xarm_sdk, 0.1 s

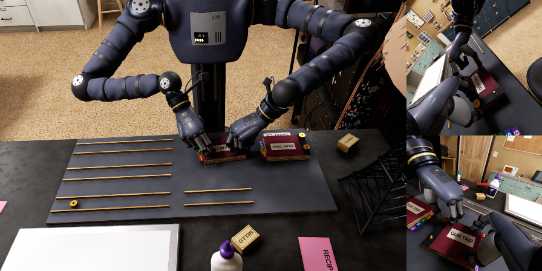R 483 -16 814, 3 43 -90, 99 13 9, 47, tips 15 16 124, 24 78 125, 6 78 125, -10 40 66, -21 39 59. L 498 86 815, 0 0 -100, -10 99 0, 23, tips 15 -28 124, 23 -66 125, 7 -65 125, -10 -40 66, -21 -39 60. Base. Camera 1180 -25 1491, -74 -1 -68, 2 100 -4
right.set_servo_cartesian([483.4, -16.1, 813.6, 174.0, -24.9, 99.8])
right.set_gripper_position(413)
right.move_thumb(15.5, 16.2, 124.4)
right.move_index(23.9, 78.1, 125.4)
right.move_middle(6.1, 77.7, 125.4)
right.move_ring(-9.7, 40.2, 65.8)
right.move_little(-21.4, 38.9, 59.4)
left.set_servo_cartesian([498.4, 85.5, 814.7, 179.8, -0.1, -174.0])
left.set_gripper_position(201)
left.move_thumb(15.0, -28.2, 124.3)
left.move_index(23.4, -66.1, 125.0)
left.move_middle(6.7, -65.5, 125.3)
left.move_ring(-9.7, -40.0, 66.2)
left.move_little(-21.4, -39.0, 59.7)
base.move(0.0, 0.0, 0.0)

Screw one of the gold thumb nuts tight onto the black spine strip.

right.set_servo_cartesian([483.4, -16.0, 808.0, 174.2, -24.9, 99.7])
right.set_gripper_position(416)
right.move_thumb(14.9, 16.8, 124.4)
right.move_index(23.8, 77.9, 125.0)
right.move_middle(6.1, 77.6, 125.4)
right.move_ring(-9.8, 40.3, 66.0)
right.move_little(-20.7, 38.8, 59.4)
left.set_servo_cartesian([498.4, 85.4, 814.6, 179.8, 0.0, -160.8])
left.set_gripper_position(203)
left.move_thumb(15.1, -28.2, 124.3)
left.move_index(23.4, -66.6, 124.9)
left.move_middle(6.7, -65.6, 125.3)
left.move_ring(-9.7, -40.0, 66.3)
left.move_little(-21.2, -39.0, 59.8)
